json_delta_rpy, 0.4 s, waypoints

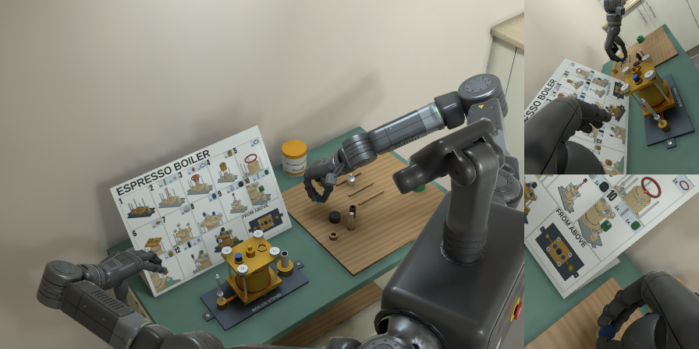R 472 -342 103, 0 0 -100, 100 -2 0, 8, tips 15 35 124, 24 57 126, 6 60 125, -10 41 60, -21 40 55. L 596 193 209, -4 -28 -96, 10 95 -28, 96, tips 15 12 123, 21 -106 124, 4 -106 125, -13 -107 122, -28 -104 102. Base. Camera -147 727 1281, 45 -60 -66, -83 -56 -6

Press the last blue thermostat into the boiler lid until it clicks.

{"right": {"position": {"x": 4.3, "y": 99.0, "z": 33.5}, "rotation": {"roll": 0.2, "pitch": 0.4, "yaw": -14.6}, "grip": 0.00, "thumb": {"thumb_x": 0.9, "thumb_y": 6.6, "thumb_z": -1.8}, "index": {"index_x": -0.8, "index_y": -3.1, "index_z": -1.0}, "middle": {"middle_x": -0.1, "middle_y": -2.9, "middle_z": -1.2}, "ring": {"ring_x": -1.0, "ring_y": 0.0, "ring_z": -0.8}, "little": {"little_x": 0.2, "little_y": 0.0, "little_z": -0.2}}, "left": {"position": {"x": -0.1, "y": 0.0, "z": 0.0}}}
